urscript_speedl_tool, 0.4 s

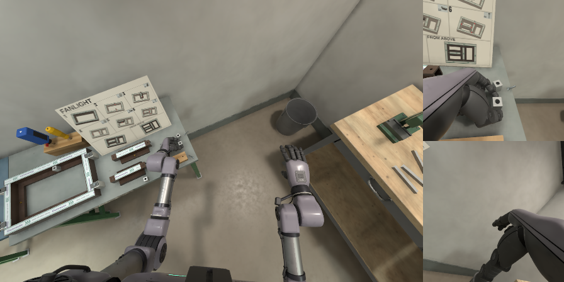R 310 648 163, 10 79 61, -8 -60 80, 96, tips 15 -12 123, 26 105 124, 5 106 125, -16 106 122, -40 102 103. L -181 823 302, 58 76 29, 60 -16 -78, 13, tips 15 -26 124, 22 -64 125, 5 -44 74, -11 -40 66, -27 -38 59. Base. Camera 845, 0 93 36, 100 0 0

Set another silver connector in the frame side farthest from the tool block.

speedl(in_tool([0.000, 0.000, 0.000, 0.00, 0.00, 0.00]), a=5) # right
rq_move(0) # right
set_thumb([0.000, 0.000, 0.000]) # right
set_index([0.000, 0.000, 0.000]) # right
set_middle([0.000, 0.000, 0.000]) # right
set_ring([0.000, 0.000, 0.000]) # right
set_little([0.000, 0.000, 0.000]) # right
speedl(in_tool([0.000, 0.000, 0.000, 0.00, 0.00, 0.00]), a=5) # left
rq_move(242) # left
set_thumb([0.000, -0.005, 0.000]) # left
set_index([0.001, 0.005, 0.000]) # left
set_middle([0.000, 0.000, 0.000]) # left
set_ring([0.000, 0.000, 0.000]) # left
set_little([0.000, 0.000, 0.000]) # left
set_base([0.000, 0.000, 0.000])
